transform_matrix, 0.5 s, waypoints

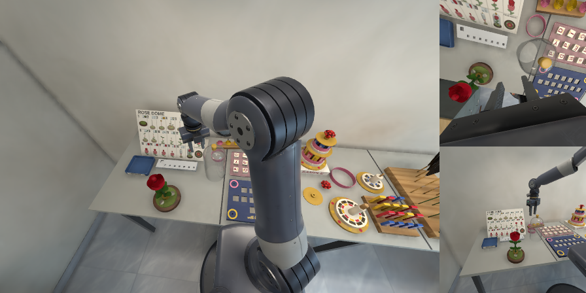R 431 303 303, 0 1 -100, 49 -87 -1, 40. Base. Head 6 50. Camera 17 162 824, 63 6 -77, 10 -100 0
matrix: 0.871 0.491 -0.001 0.431 0.491 -0.871 0.010 0.303 0.004 -0.009 -1.000 0.303; gripper: 0.040
base: 0.000 0.000 0.000
head: 0.099 0.878

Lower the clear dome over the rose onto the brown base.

matrix: 0.871 0.492 -0.001 0.484 0.492 -0.871 0.000 0.234 -0.001 -0.001 -1.000 0.302
